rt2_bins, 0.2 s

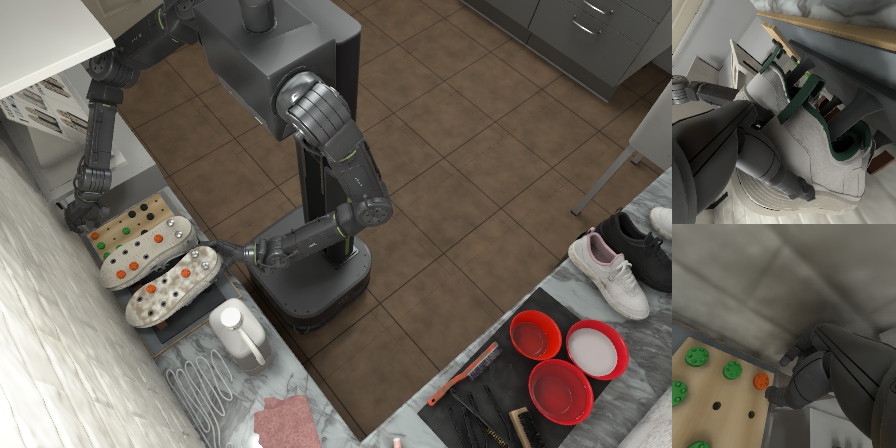R 576 -255 68, 0 0 -100, 96 -29 0, 18, tips 13 18 104, 13 61 105, 5 37 62, -8 34 55, -18 33 50. L 394 96 126, 100 0 6, 0 100 1, 68, tips 14 6 104, 18 -71 106, 4 -77 106, -10 -78 103, -22 -79 90. Base. Camera 463 710 1271, -32 -37 -87, -76 65 0

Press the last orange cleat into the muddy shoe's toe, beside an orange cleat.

0 128 128 128 128 128 128 197 128 128 128 128 128 128 128 128 128 128 128 128 128 128 128 128 128 128 128 128 128 87 128 128 128 128 128 128 128 128 128 128 130 129 127 127 127 128 128 128
